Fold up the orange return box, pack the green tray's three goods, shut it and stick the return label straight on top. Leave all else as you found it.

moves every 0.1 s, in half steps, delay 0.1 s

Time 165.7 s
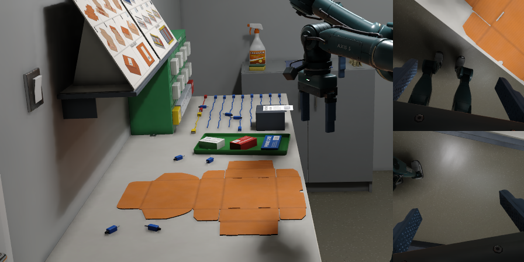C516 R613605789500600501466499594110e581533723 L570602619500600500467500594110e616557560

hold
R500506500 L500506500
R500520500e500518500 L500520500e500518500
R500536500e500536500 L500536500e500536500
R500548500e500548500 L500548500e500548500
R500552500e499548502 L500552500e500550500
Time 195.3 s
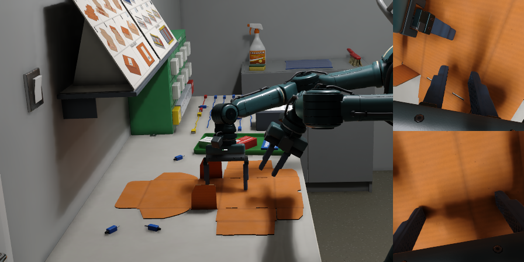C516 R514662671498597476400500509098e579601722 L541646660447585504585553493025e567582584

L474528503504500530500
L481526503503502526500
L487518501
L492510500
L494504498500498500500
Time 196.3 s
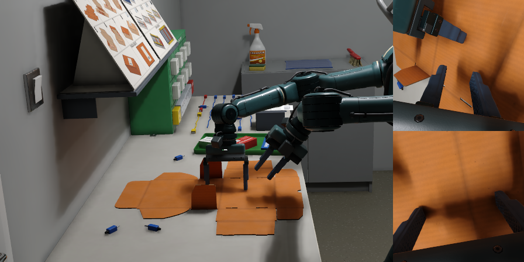C516 R514662671498597476400500509098e579601722 L540645659439579505579561494035e567584584

L567476427498500470500
L559502410498500470508
L554518401498500470500
L552522398497500472507
L552524398495500472500e551506404
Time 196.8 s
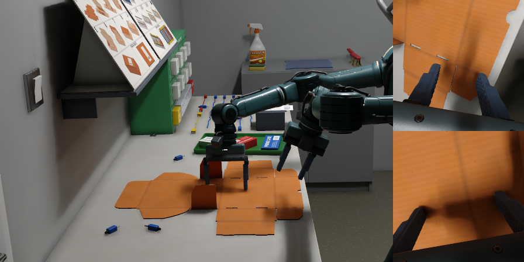C516 R514662671498597476400500509098e579601722 L557642639461592504592539492055e573579565

L550522406497500472500e556504414
Re503504503 L533514440498500483500
hold
L499502498499500498500
hold
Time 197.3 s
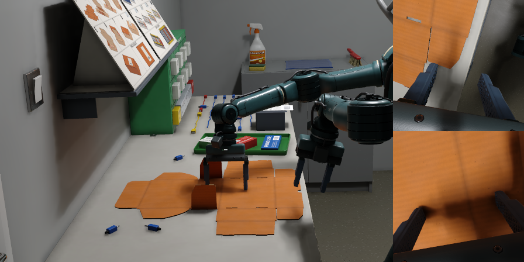C516 R514662671498597476400500509098e579600722 L566645623475597503596525492058e583580547

hold
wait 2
L496502501
L494502500
hold
hold
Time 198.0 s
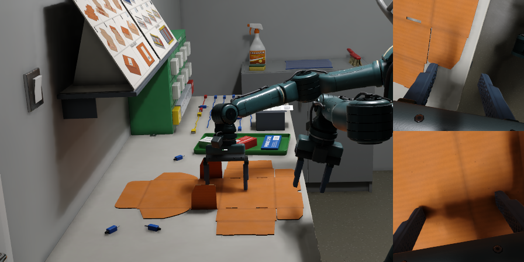C516 R514662671498597476400500509098e579600722 L565645623476597502597524492058e583580548

hold
R513524497 L499516543499500504509
R523524498 L499530587500500508517
R530524496 L501536612502502509500
R534524497 L502534608502502509514
R534524497 L502534608502502509500
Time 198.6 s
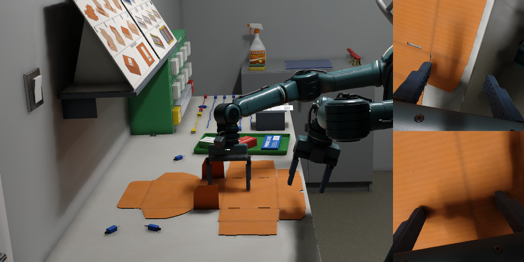C516 R516662671498597475400500509098e580600725 L565650637472596502595528491075e574583562

R532524498 L501532602502500509500
R523524498 L501520566500500506500
L500508525
hold
hold
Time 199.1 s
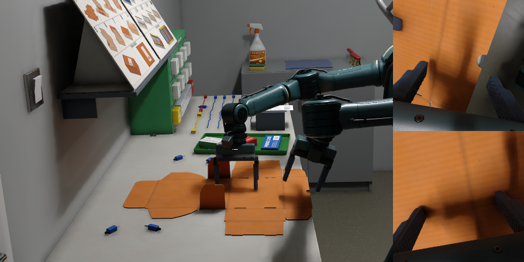C516 R521662670498597475400500509099e581600730 L566656657466594502594534491084e567588584

L500500500
hold
hold
L500500500
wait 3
R515524498 L497526497
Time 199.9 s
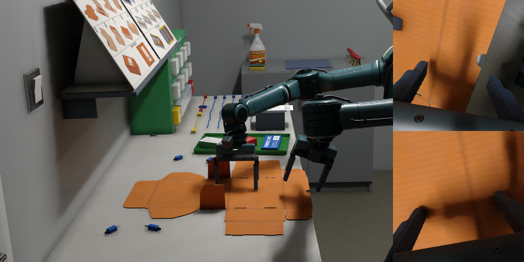C516 R521662670498597475400500509099e581600730 L566656657466594503594534491084e567588584

R521524497 L493548496500502500500e501522498
L495542497e500514500
R513524499 Le500504500
hold
hold
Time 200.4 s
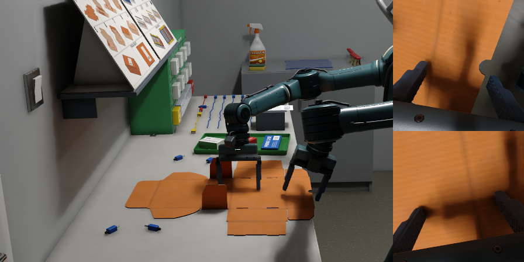C516 R523662670498597475400500509099e581600731 L565662657466594503593534490084e567591584

L487500501
L477496502
L477488502
L489480501
L490470499
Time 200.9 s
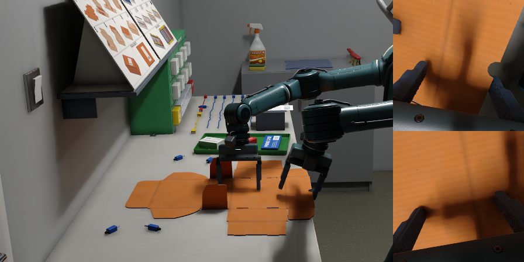C516 R523662670498597475400500509099e581600731 L563661657467594503594534490085e567590584

L487464501501500502497
L481458501
L475454501501500502486
L468454504
L460458504500498506479
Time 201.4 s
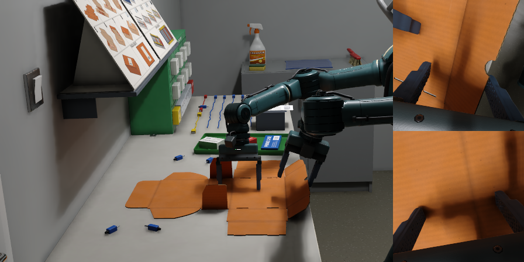C516 R523662670498597475400500509099e581600731 L561651657467594504594533490071e567586582

L453468504501498513500
L449480505503500519476
L449494505503500528500e500486506
L451504503503500534477e499496510
L458516503503500536500e497508510
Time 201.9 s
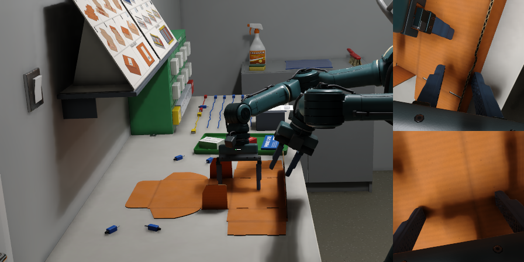C516 R523662670498597475400500509099e581600731 L550645658453588505588547491035e567581582

L462524502503500534486
L472528503504500530500
L478526504503500526500
L487520503502500515500
L491514502
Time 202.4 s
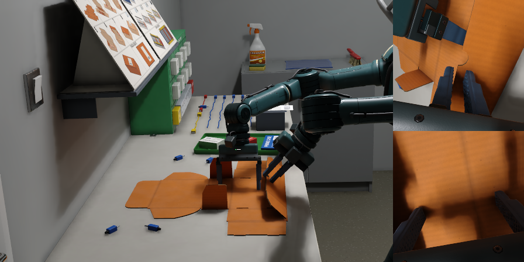C516 R523662670498597475400500509099e581600731 L543650659431572507572569492015e567585585

L496512501500500500500
L498506499499500498512
L511484499498500485500
L529462493497500472517
L550448474496500468500
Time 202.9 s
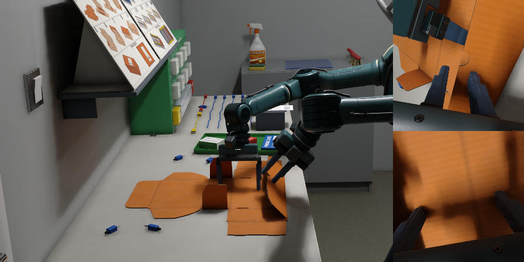C516 R523662670498597475400500509099e581600731 L544648659435576507575565492032e567585585

L565450451496500468507e515456444
L567472427498500470500
L562498409498500470508
L556516399496500470500
L554520399496500470507
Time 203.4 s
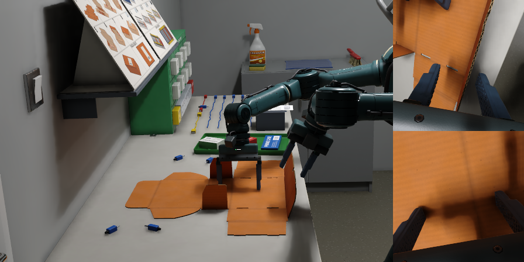C516 R523662670498597475400500509099e581600731 L559641642457590505590543491051e571578569

L554522399495500472500
L551520404497500474500
L533512439498500483500
hold
hold
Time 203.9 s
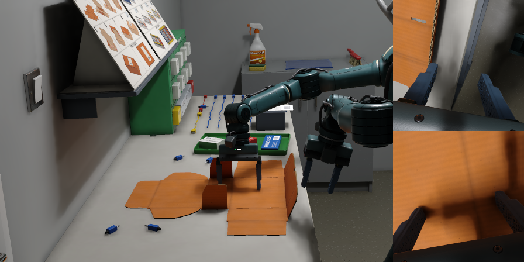C516 R523662670498597476400500509099e581600731 L571645621475597503596525490058e585581546

L498502501
L498506499
L499530498499500502500e497508503
L498556499500500508500
L481564503502502517500
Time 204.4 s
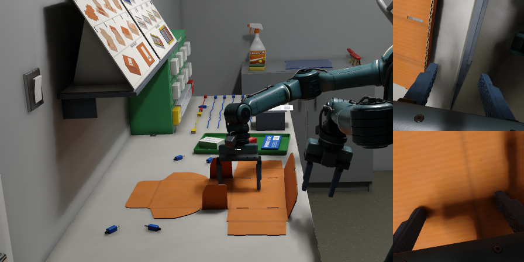C516 R523662670498597475400500509099e581600731 L571649621474597502596526490058e585582546

L457552505504500524500
L437526510504500518500
L431500517502500509500
L433490532
L439488548499500498491
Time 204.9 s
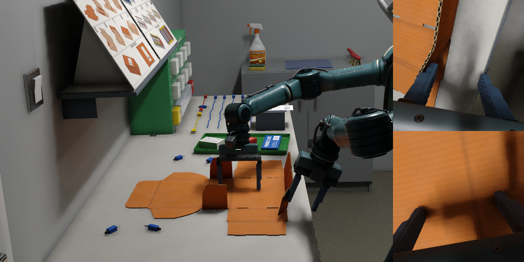C516 R523662670498597476400500509098e581600731 L559656623461592504591539491058e583587547

L462486564e459482561
L479488569499500498478e459486566
L493496564497500487500
L500502554499500475479
L506506541496500468500
